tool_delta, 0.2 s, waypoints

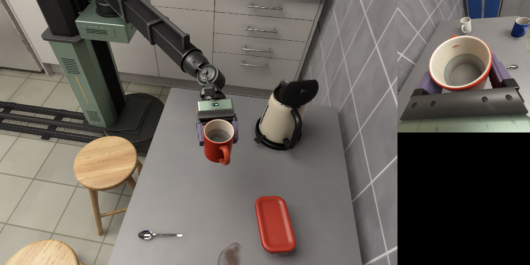R 47 591 448, 8 31 -95, -100 0 -9, 79. Camera 896, -1 78 62, 100 1 0

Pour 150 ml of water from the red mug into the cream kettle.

R486481456510501497485
